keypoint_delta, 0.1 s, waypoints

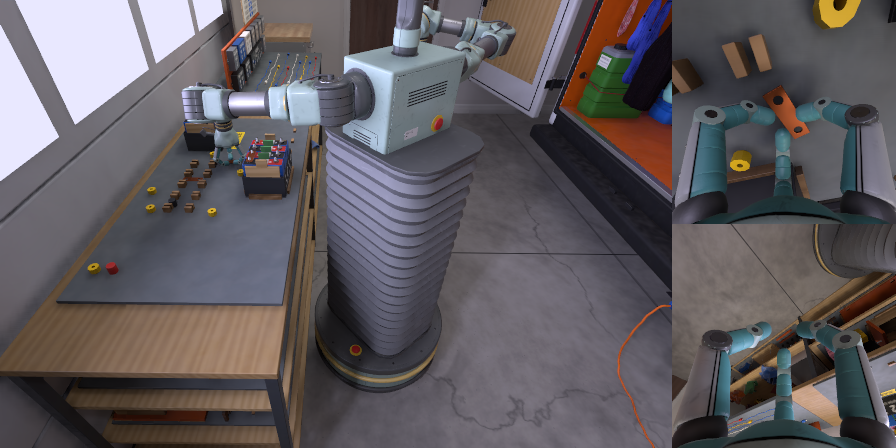R 314 498 1477, 0 100 0, -94 0 -33, 34, tips 0 -25 146, 22 12 147, -22 12 147. L -398 709 1220, -2 100 7, -27 -7 96, 24, tips 0 23 133, 15 -11 131, -16 -11 131. Base. Camera 729, 1 64 77, 100 -1 0

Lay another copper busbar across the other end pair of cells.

R499500500506500502497501500t500500500i500501500m499500500 L501445499504501487496499515t500496498i499502499m501503499 B500500500
